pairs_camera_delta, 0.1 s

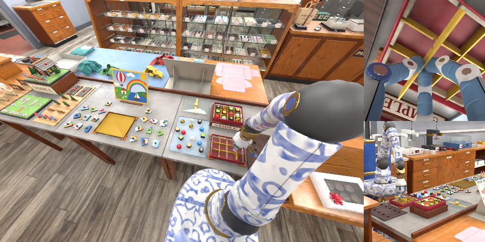R 323 153 716, 8 54 84, -97 -13 18, 0, tips 0 -9 146, 6 5 145, -6 5 146. Base. Camera 714, 0 -61 -80

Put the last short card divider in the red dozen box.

position x=-1 y=+4 z=+4 grip=-1 thumb thumb_x=-1 thumb_y=+10 thumb_z=-5 index index_x=-8 index_y=-7 index_z=-6 middle middle_x=+7 middle_y=-6 middle_z=-4 | base forward=+0 left=+0 turn_left=+0.0
